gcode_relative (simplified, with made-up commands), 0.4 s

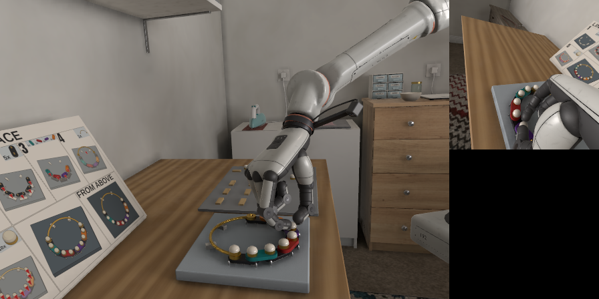R 598 78 45, -8 19 -98, 93 38 0, 2, tips 24 50 154, 26 82 157, 9 64 89, -14 61 80, -31 59 72. Base. Camera 812 626 334, -17 -96 -22, -98 18 -6

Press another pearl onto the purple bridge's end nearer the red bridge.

G91 G1 X-0.7 Y0.2 Z-10.1 A0.0 B0.0 C0.0 S0.0
